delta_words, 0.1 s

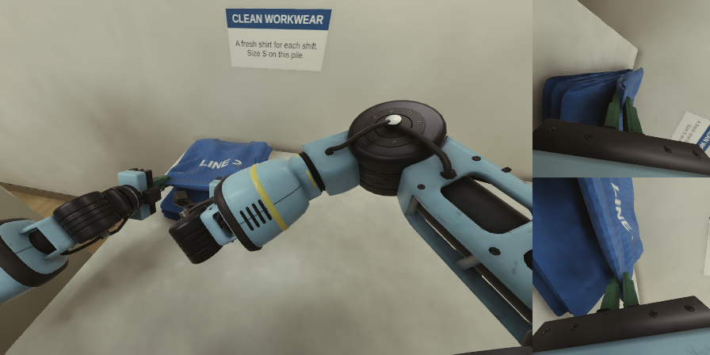R -78 372 351, 16 43 89, 7 -90 42, 7. L -288 376 385, 14 44 89, 7 -90 43, 7. Base. Head -6 43. Camera 487, 0 68 73, 100 0 0

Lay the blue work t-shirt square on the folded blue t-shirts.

R down 10 near 11 tipnear 2 tipleft 1 close 3 L left 2 down 10 near 11 tipnear 2 close 2 B500500500 E501500
